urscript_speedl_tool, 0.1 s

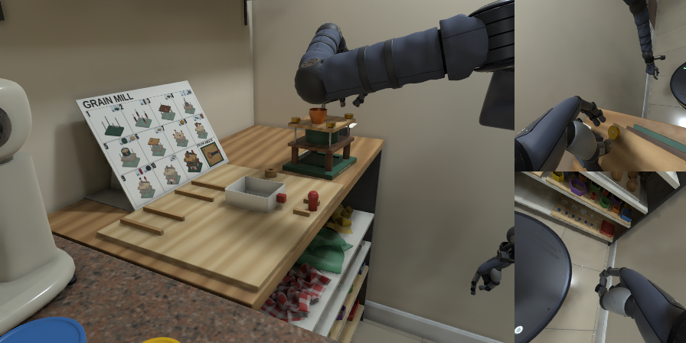R 780 821 1004, 24 93 -28, -60 37 71, 0, tips 32 78 95, 29 110 121, 5 40 64, -10 37 59, -22 37 54. L 286 205 1149, -7 97 21, -95 0 -32, 32, tips 15 -23 124, 23 -70 125, 7 -70 125, -10 -40 66, -22 -39 60. Camera 1308, 0 35 94, 100 1 0

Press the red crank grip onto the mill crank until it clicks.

speedl(in_tool([0.000, 0.000, 0.000, 0.00, 0.00, 0.00]), a=5) # right
rq_move(255) # right
set_thumb([0.000, 0.000, 0.000]) # right
set_index([0.000, 0.000, 0.000]) # right
set_middle([0.000, 0.000, 0.000]) # right
set_ring([0.000, 0.000, 0.000]) # right
set_little([0.000, 0.000, 0.000]) # right
speedl(in_tool([0.092, 0.068, -0.115, -0.06, 0.13, -0.50]), a=5) # left
rq_move(170) # left
set_thumb([0.000, 0.000, 0.000]) # left
set_index([0.000, 0.000, 0.000]) # left
set_middle([0.000, 0.000, 0.000]) # left
set_ring([0.000, 0.000, 0.000]) # left
set_little([0.000, 0.000, 0.000]) # left
